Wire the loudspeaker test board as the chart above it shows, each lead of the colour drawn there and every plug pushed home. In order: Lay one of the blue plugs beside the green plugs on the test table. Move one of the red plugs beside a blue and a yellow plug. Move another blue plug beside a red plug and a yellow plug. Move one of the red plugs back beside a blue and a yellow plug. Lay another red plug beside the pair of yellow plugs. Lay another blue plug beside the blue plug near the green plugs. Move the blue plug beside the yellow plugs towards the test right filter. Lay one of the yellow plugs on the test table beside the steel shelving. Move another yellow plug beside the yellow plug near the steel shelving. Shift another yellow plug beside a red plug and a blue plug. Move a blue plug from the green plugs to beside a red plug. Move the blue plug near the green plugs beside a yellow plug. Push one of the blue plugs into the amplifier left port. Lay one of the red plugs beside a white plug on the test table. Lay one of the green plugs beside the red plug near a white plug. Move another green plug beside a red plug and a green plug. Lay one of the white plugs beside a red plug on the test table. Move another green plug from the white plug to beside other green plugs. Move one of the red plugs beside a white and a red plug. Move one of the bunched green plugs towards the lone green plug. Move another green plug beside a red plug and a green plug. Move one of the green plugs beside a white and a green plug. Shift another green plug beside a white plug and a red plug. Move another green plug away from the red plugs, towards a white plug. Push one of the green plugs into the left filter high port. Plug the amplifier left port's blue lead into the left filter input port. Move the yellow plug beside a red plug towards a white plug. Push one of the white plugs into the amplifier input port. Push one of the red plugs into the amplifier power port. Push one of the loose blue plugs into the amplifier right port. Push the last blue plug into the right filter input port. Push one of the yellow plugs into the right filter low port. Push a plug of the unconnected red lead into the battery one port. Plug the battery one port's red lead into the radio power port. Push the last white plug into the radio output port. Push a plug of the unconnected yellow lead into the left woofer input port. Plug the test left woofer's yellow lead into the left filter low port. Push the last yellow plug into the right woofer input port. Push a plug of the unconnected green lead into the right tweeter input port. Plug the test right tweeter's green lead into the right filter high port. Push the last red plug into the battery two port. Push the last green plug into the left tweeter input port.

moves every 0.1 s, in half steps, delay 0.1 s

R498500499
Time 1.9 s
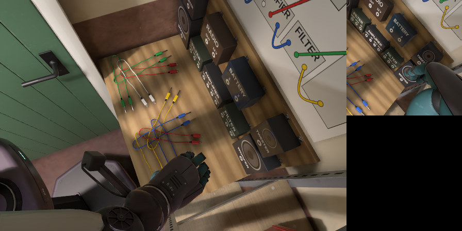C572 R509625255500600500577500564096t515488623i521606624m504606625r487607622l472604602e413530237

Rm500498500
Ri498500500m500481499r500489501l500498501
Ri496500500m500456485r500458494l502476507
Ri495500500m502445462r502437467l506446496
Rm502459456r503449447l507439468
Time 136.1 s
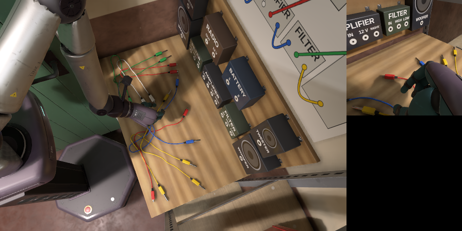C572 R496706323536579549582498443012t515527625i515566626m507543574r490540566l479540560e454583332

R493502535510478500500
hold
R498500508
hold
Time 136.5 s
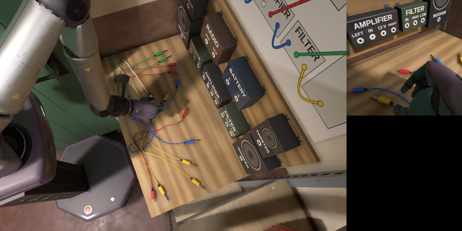C572 R495706329530577557588500453012t515527625i515566626m507543574r490540566l479540560e456584331

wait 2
R504504503
R510512510500502500500
R522526523500506500500
R530538533500508500500
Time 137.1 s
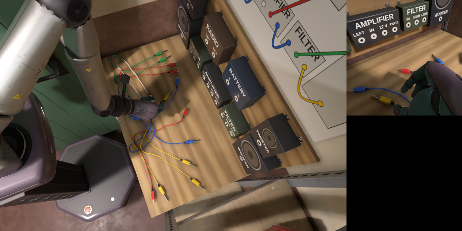C572 R496707330530577557588500453012t515527625i515566626m507543574r490540566l479540560e456585331

R537546540500510498500
R534550542500510500500
R530548535
R521546527500506500500
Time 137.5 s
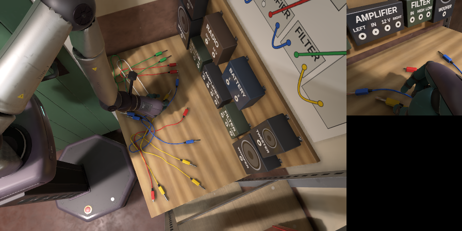C572 R501714336533577556586500449012t515527625i515566626m507543574r490540566l479540560e456590334

R513540515
R507532507
R502522502
R500516498
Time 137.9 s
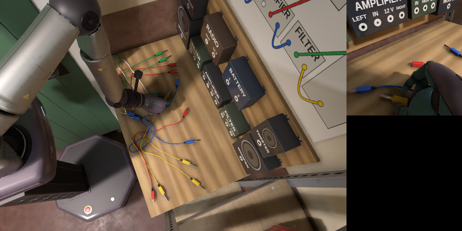C572 R504721339534577555585500447012t515527625i515566626m507543574r490540566l479540560e457597335

hold
hold
hold
Rt499506500i500495500
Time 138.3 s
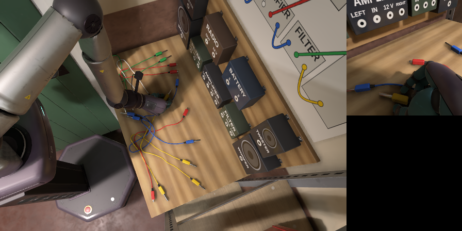C572 R504723340534576555585500447012t516527625i515566626m507543574r490540566l479540560e457599336

hold
Ri500494500
Rt499506500i501493500
Rt499506500i501493500
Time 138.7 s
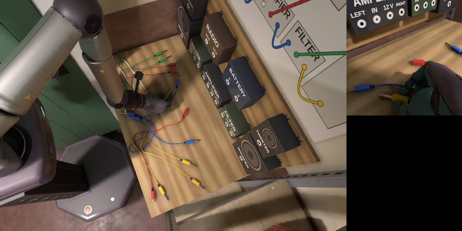C572 R504723339534576555585500447005t516532625i515561626m507544574r490540566l479540560e457599336

Rt499506499i501493499
Rt499506498i501493498
Rt500514495i502486494m500500498r500501498l500500498
Rt501521492i504479491m500500497r500500497
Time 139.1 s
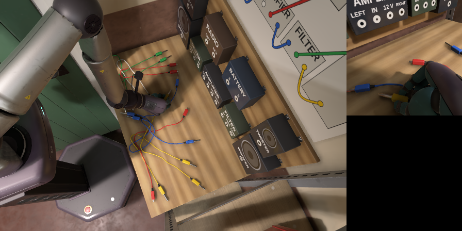C572 R504723340534576555585500447002t517534625i516558626m507544574r490540566l479540560e457599336

Rt501523491i504478491m500500497l501500497
R498500498m500500497r500500497
R498496498i497478490m500500497r500500497l501501498
R498492498t502522491i504478490m500500497l500500498
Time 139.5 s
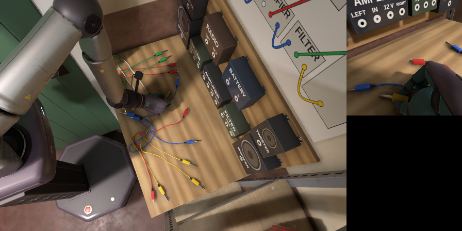C572 R504723340534576555585500447000t516535625i516557626m507544570r490540562l479540556e457599336

R499480496m500500497r500500497l500500498e491484502
R497470495t502515495i501484494m500500497l500500498
R497466493t502510497i499489496m500500497r500501497l500501498
R495470493m500500497l500501498
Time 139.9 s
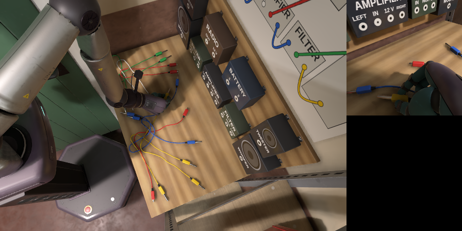C572 R504720339534577555585500447000t516535624i518558626m507544566r490540559l479540554e456597336

R497478493r500501498l500501498
Ri501489496m500501498r500501498l500501498
hold
hold
